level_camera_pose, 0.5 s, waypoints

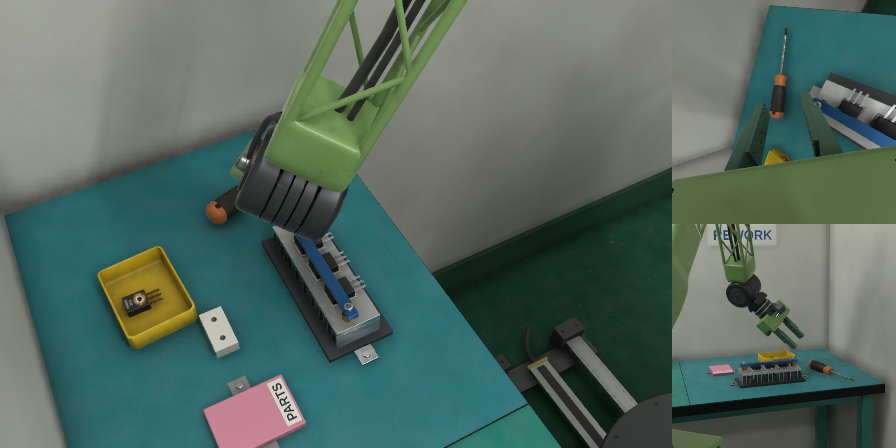R -83 654 625, -16 71 69, 82 49 -31, 42. Base. Camera 769, -1 76 65, 100 1 0
R479663406484571569582549469042 B500500500

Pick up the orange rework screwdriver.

R476664409494577563536561429042
